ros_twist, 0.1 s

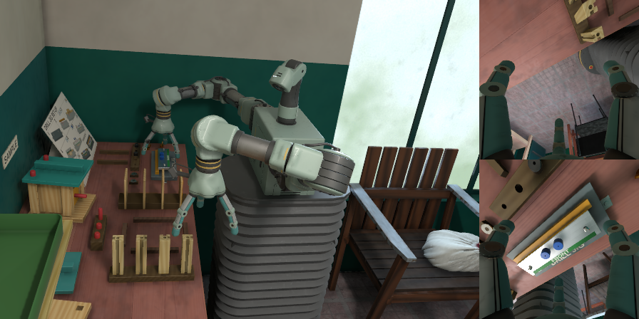R 406 -435 74, 0 0 -100, -95 -32 0, 142, tips 0 -82 146, 71 41 147, -71 41 147. L 339 419 288, 0 0 -100, 0 -100 0, 142, tips 0 82 147, 71 -41 147, -71 -41 147. Base. Camera 493 1381 946, -21 -87 -44, -98 18 10

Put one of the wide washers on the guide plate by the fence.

right_twist: {linear: {x: 0.011, y: 0.008, z: 0.018}, angular: {x: 0.00, y: 0.01, z: -0.18}}
right_gripper: {position: 0.125}
right_thumb: {thumb_x: 0.000, thumb_y: 0.043, thumb_z: -0.001}
right_index: {index_x: -0.039, index_y: -0.022, index_z: 0.001}
right_middle: {middle_x: 0.037, middle_y: -0.026, middle_z: 0.000}
left_twist: {linear: {x: 0.000, y: 0.000, z: 0.000}, angular: {x: 0.00, y: 0.00, z: 0.00}}
left_gripper: {position: 0.142}
left_thumb: {thumb_x: 0.000, thumb_y: 0.000, thumb_z: 0.000}
left_index: {index_x: 0.000, index_y: 0.000, index_z: 0.000}
left_middle: {middle_x: 0.000, middle_y: 0.000, middle_z: 0.000}
cmd_vel: {linear: {x: 0.000, y: 0.000}, angular: {z: 0.00}}
